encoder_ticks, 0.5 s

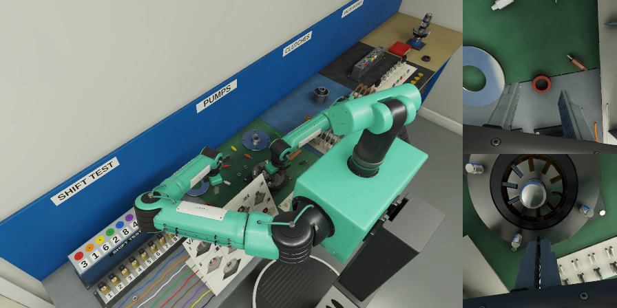R joints 54 39 -89 120 -125 85 94, 404 -126 96, 0 0 -100, -21 -98 0, 3. L joints 83 33 -109 101 -101 69 -38, 546 133 140, 0 0 -100, -94 34 0, 45. Torso joints 836. Base. Camera -68 572 1273, 47 -42 -77, -69 -73 -2
2668,2495,1032,3412,626,3016,3121,3,2992,2424,806,3201,895,2831,1610,45,836,0,0,2048

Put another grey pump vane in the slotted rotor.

2671,2495,1036,3358,633,2991,3117,0,2992,2424,806,3201,895,2831,1611,45,837,0,0,2048
